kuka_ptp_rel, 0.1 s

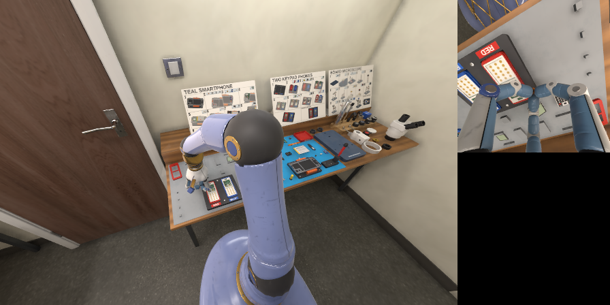R joints -5 17 14 116 -6 47 -13, 437 117 46, 0 0 -100, 82 58 0, 5, tips 0 -11 132, 9 5 132, -9 5 132. Torso joints 382. Base. Camera 18 124 648, 68 -23 -69, -32 -95 0

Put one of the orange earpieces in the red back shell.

PTP_REL {A1 0.07, A2 0.76, A3 -1.77, A4 -0.57, A5 0.77, A6 -0.29, A7 5.17}
GRIP(0.0)
